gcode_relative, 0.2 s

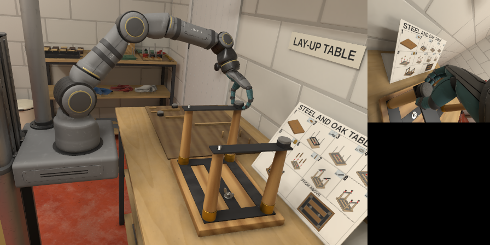R 595 -19 256, -1 0 -100, 45 -89 -1, 40, tips 13 12 105, 20 64 105, 6 65 105. Base. Camera 119 -835 571, 30 87 -40, 95 -29 9

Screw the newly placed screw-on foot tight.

G91 G1 X-0.3 Y0.0 Z-0.1 A0.2 B0.0 C22.4 S41.4
